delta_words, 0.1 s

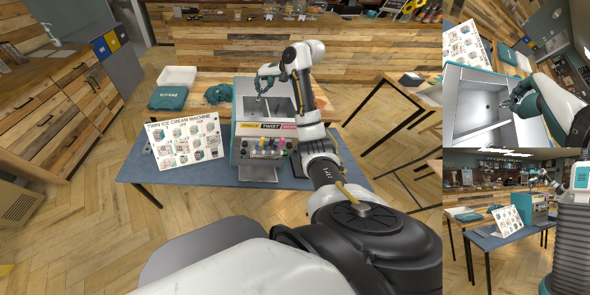R 179 360 612, -1 97 25, -79 -16 59, 5, tips 15 35 124, 24 56 125, 6 55 125, -10 43 56, -22 42 51. Base. Head -20 52. Camera 1544, 0 79 62, 100 0 0

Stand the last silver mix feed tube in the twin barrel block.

R left 7 down 22 near 4 tipaway 3 ccw 4 close 5t499513496i499496498m499491495r500500500l501499501 B500500500
